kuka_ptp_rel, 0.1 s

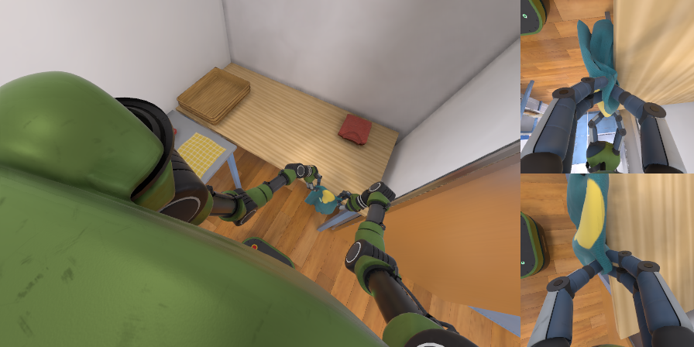R joints 3 22 54 18 -101 -11, 581 -158 40, 29 37 -88, 96 -7 29, 0, tips 0 -12 144, 12 6 146, -12 2 146. L joints -15 12 62 48 -27 162, 580 -22 40, 4 -55 -83, 98 -14 14, 1, tips 0 10 144, 12 -7 146, -12 -8 146. Torso joints 768. Base. Camera 88 34 953, 38 25 -89, 55 -84 0

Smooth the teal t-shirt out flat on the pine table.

R: PTP_REL {A1 -0.07, A2 0.67, A3 -1.11, A4 0.38, A5 1.90, A6 0.30}
L: PTP_REL {A1 0.09, A2 1.34, A3 -1.92, A4 0.19, A5 0.99, A6 -0.09}
L: GRIP(0.0)
